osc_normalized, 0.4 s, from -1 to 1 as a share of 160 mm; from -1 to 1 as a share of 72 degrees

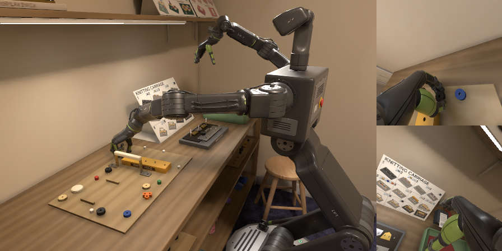R 563 -177 385, 0 0 -100, 100 0 0, 96, tips 15 -12 123, 21 106 124, 4 106 125, -13 107 122, -28 104 102. L 650 379 23, 1 0 -100, -75 -67 -1, 19, tips 16 -29 124, 24 -62 125, 6 -65 125, -10 -40 60, -21 -39 55. Base. Camera -220 1031 574, 56 -74 -37, -80 -59 -1

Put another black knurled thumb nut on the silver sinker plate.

[0.000, 0.000, 0.000, 0.000, 0.000, 0.000, -1.00, 0.000, 0.000, 0.000, 0.000, 0.000, 0.000, 0.000, 0.000, 0.000, 0.000, 0.000, 0.000, 0.000, 0.000, 0.000, -0.006, -0.016, 0.161, 0.000, 0.000, 0.000, 0.92, 0.000, 0.000, 0.000, 0.000, 0.000, 0.000, 0.000, 0.000, 0.000, 0.001, -0.002, -0.015, -0.002, -0.007, -0.013, 0.000, 0.000, 0.000]
